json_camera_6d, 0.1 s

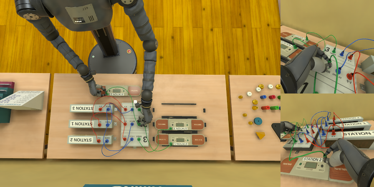R -246 -1 1208, 68 26 68, -19 96 -18, 1, tips 14 35 124, 16 56 126, 7 45 62, -10 44 56, -22 42 51. L -4 205 1162, -53 57 63, -63 -76 16, 0, tips 17 -37 125, 16 -58 126, 7 -45 63, -10 -43 55, -22 -42 51. Base. Camera 1261, 0 -15 -99
{"right": {"position": [-0.246, -0.001, 1.208], "rotation": [0.704, 0.002, -0.710, -0.189, 0.965, -0.184], "gripper": 0.001, "thumb": [0.014, 0.035, 0.124], "index": [0.016, 0.056, 0.126], "middle": [0.007, 0.045, 0.062], "ring": [-0.010, 0.044, 0.056], "little": [-0.022, 0.042, 0.051]}, "left": {"position": [-0.004, 0.205, 1.162], "rotation": [-0.564, 0.313, -0.764, -0.633, -0.758, 0.157], "gripper": 0.000, "thumb": [0.017, -0.037, 0.125], "index": [0.016, -0.058, 0.126], "middle": [0.007, -0.045, 0.063], "ring": [-0.010, -0.043, 0.055], "little": [-0.022, -0.042, 0.051]}, "base": [0.000, 0.000, 0.000]}

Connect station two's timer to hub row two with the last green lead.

{"right": {"position": [-0.247, -0.001, 1.209], "rotation": [0.698, 0.026, -0.715, -0.189, 0.971, -0.149], "gripper": 0.000, "thumb": [0.016, 0.049, 0.120], "index": [0.019, 0.040, 0.120], "middle": [0.007, 0.045, 0.062], "ring": [-0.011, 0.043, 0.056], "little": [-0.021, 0.042, 0.051]}, "left": {"position": [-0.003, 0.205, 1.166], "rotation": [-0.610, 0.273, -0.744, -0.627, -0.740, 0.243], "gripper": 0.000, "thumb": [0.018, -0.052, 0.119], "index": [0.018, -0.044, 0.121], "middle": [0.007, -0.045, 0.063], "ring": [-0.011, -0.043, 0.056], "little": [-0.021, -0.041, 0.051]}, "base": [0.000, 0.000, 0.000]}
